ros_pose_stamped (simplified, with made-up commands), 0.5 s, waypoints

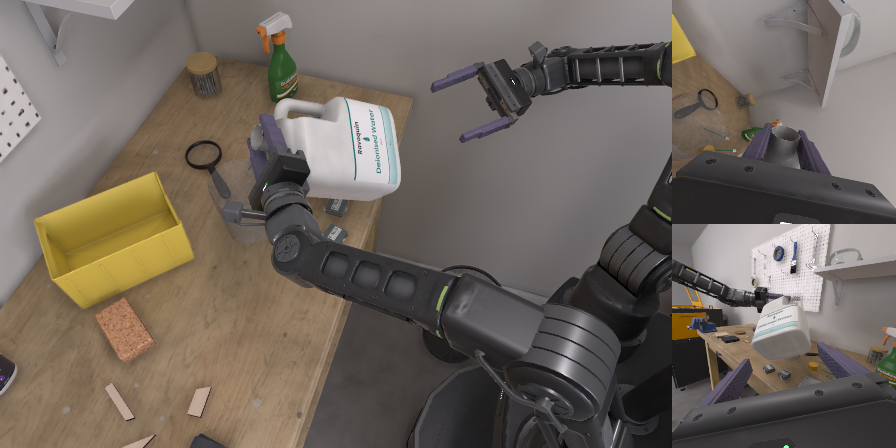R 477 -297 202, 60 80 -7, 78 -56 28, 110. L 714 -1 287, 72 -69 -5, -32 -40 86, 42. Camera 315 474 898, 27 -50 -82, -88 -48 0
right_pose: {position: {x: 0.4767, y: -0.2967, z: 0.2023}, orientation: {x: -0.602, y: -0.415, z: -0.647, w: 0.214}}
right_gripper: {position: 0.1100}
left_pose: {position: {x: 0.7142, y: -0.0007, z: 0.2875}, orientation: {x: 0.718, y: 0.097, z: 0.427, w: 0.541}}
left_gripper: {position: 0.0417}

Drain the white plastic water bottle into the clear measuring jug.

right_pose: {position: {x: 0.4767, y: -0.2966, z: 0.2026}, orientation: {x: -0.602, y: -0.416, z: -0.648, w: 0.213}}
left_pose: {position: {x: 0.7509, y: -0.0236, z: 0.2547}, orientation: {x: 0.685, y: 0.212, z: 0.365, w: 0.595}}
left_gripper: {position: 0.0319}
